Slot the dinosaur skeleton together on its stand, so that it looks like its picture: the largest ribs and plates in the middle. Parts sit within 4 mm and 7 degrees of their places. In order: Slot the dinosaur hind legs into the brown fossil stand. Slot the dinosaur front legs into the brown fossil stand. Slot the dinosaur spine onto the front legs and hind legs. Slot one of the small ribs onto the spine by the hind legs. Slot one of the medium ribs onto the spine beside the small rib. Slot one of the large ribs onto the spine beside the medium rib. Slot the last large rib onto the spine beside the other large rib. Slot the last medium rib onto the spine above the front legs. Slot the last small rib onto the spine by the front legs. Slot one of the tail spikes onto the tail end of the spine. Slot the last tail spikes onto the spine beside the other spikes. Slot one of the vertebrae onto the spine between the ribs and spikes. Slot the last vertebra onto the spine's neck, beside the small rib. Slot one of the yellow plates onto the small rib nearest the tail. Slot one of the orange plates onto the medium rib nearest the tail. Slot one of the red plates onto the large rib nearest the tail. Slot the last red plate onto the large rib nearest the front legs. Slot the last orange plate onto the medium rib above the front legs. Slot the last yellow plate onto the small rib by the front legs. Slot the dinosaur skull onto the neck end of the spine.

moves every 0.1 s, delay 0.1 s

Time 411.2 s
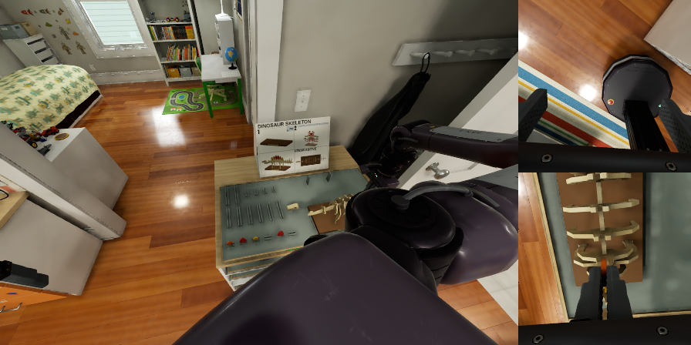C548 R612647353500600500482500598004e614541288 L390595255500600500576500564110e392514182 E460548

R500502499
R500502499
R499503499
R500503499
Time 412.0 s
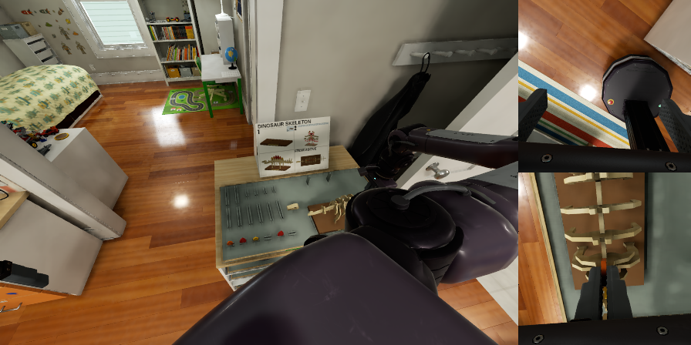C548 R612650353500600500482500598004e613542289 L390595255500600500576500564110e392514182 E460548

R500504498
hold
hold
R499499499
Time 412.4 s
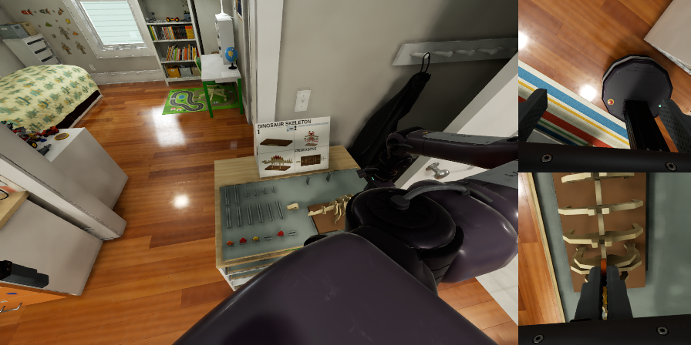C548 R613652353500600500482500598004e613542290 L390595255500600500576500564110e392514182 E460548

hold
hold
R500499499500501500511
hold
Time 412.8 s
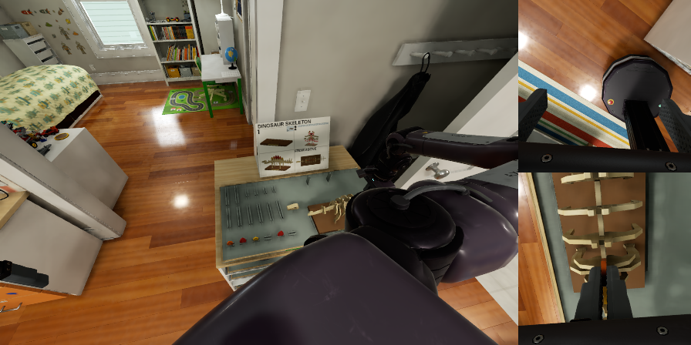C548 R612652353500600500482500598004e613542290 L390595255500600500576500564110e392514182 E460548

hold
hold
R500498498
R500490498
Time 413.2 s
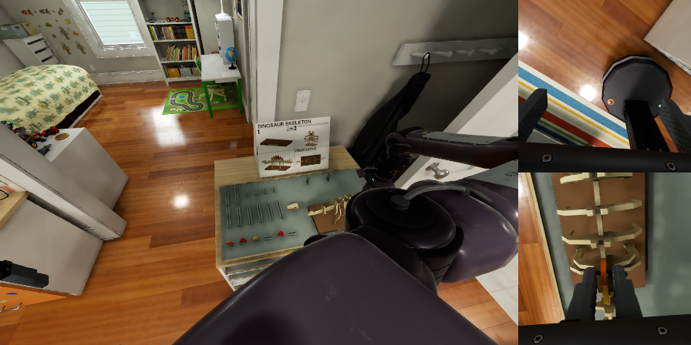C548 R612652353500600500482500598015e613542290 L390595255500600500576500564110e392514182 E460548

R499481498500499500505
R496479497e502498491
R490483495
R476493491
